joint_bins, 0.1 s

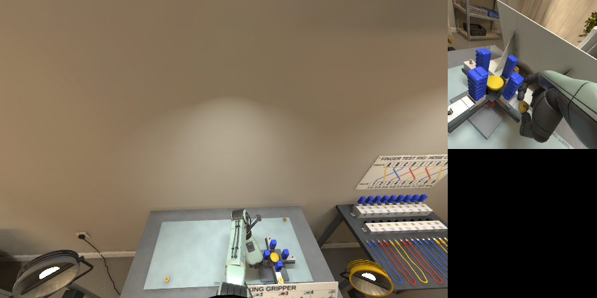R joints 5 16 68 -24 -113 155, 461 -140 108, 6 -16 -98, -94 -34 0, 8, tips 9 36 129, 37 74 131, 8 54 83, -14 50 75. Torso joints 835. Base. Camera 117 6 1071, 80 5 -60, 7 -100 0

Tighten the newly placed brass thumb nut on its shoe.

128 128 128 128 128 128 0 130 130 127 126 126 127 128 128 128 128 128 128 128 128 128 128
